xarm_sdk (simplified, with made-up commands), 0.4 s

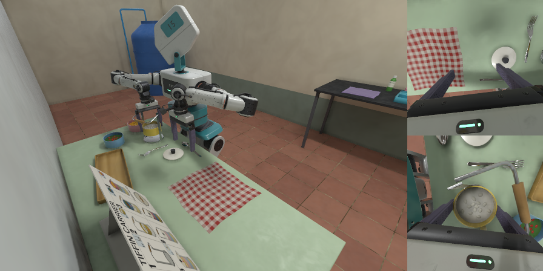R 303 -47 88, 2 9 -100, 99 -17 0, 120. L 330 340 153, 0 0 -100, 0 -100 0, 128. Base. Camera 791 1009 666, -57 -64 -51, -74 67 -2
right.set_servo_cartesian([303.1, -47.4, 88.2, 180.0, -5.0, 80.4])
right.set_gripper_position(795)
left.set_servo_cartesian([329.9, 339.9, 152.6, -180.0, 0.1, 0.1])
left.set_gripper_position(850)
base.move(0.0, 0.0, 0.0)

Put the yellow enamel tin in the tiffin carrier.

right.set_servo_cartesian([303.1, -47.6, 54.1, 180.0, -5.1, 80.4])
right.set_gripper_position(697)
left.set_servo_cartesian([329.9, 339.8, 152.6, -179.9, 0.1, 0.1])
base.move(0.0, 0.1, 0.0)
